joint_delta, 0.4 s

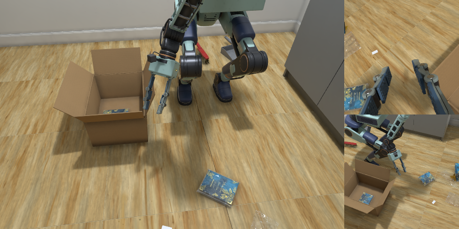R joints 15 73 -29 125 -19 -58 -146, 394 -323 350, 54 -34 -77, -53 -85 0, 46. Torso joints 23. Camera 1048 -328 951, -71 8 -70, 11 99 0

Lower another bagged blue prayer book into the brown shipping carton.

R446523519422446525460500 T499
